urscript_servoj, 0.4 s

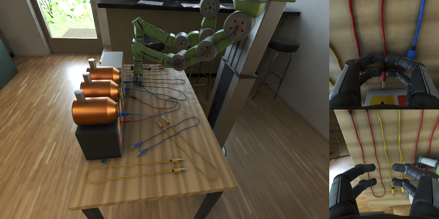R joints 14 -9 68 52 121 146 22, 500 -307 97, -1 0 -100, 8 100 0, 33, tips 18 -24 131, 18 25 130, -18 24 131, -18 -25 131. L joints -38 39 2 53 142 113 85, 525 -141 -3, 3 0 -100, 10 100 0, 0, tips 18 6 129, 18 -4 129, -18 -11 129, -18 11 129. Torso joints 710. Base. Camera 515 921 672, -14 -74 -66, -99 13 6
servoj([0.2525, -0.1506, 1.1794, 0.9117, 2.1173, 2.5504, 0.3770]) # right
rq_move(188) # right
set_thumb([0.018, -0.024, 0.131]) # right
set_index([0.018, 0.025, 0.130]) # right
set_middle([-0.018, 0.024, 0.131]) # right
set_ring([-0.018, -0.025, 0.131]) # right
servoj([-0.6582, 0.6853, 0.0320, 0.9281, 2.4757, 1.9789, 1.4818]) # left
rq_move(255) # left
set_thumb([0.018, 0.006, 0.129]) # left
set_index([0.018, -0.004, 0.129]) # left
set_middle([-0.018, -0.011, 0.129]) # left
set_ring([-0.018, 0.011, 0.129]) # left
set_torso([0.710])
set_base([0.000, 0.000, 0.0000])

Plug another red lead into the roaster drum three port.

set_middle([-0.018, 0.025, 0.131]) # right
set_ring([-0.018, -0.026, 0.131]) # right
servoj([-0.6585, 0.6741, 0.0474, 0.9460, 2.4576, 2.0109, 1.4650]) # left
set_thumb([0.019, -0.013, 0.114]) # left
set_index([0.018, 0.025, 0.103]) # left
set_middle([-0.018, 0.017, 0.106]) # left
set_ring([-0.018, -0.017, 0.106]) # left
set_base([0.000, 0.000, -0.0002])
